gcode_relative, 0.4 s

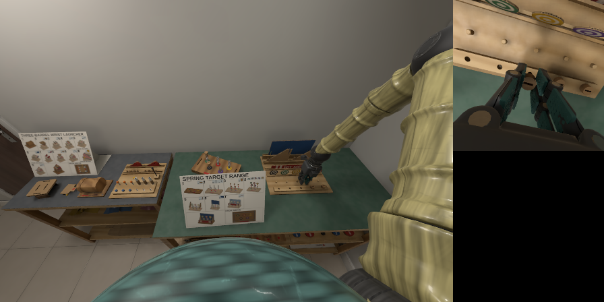R 608 -508 898, 0 0 -100, -7 -100 0, 19. Base. Camera 131 -8 1664, 70 -5 -71, -8 -100 0

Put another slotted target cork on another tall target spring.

G91 G1 X37.5 Y56.8 Z63.2 A0.0 B-0.1 C-4.1 S0.3
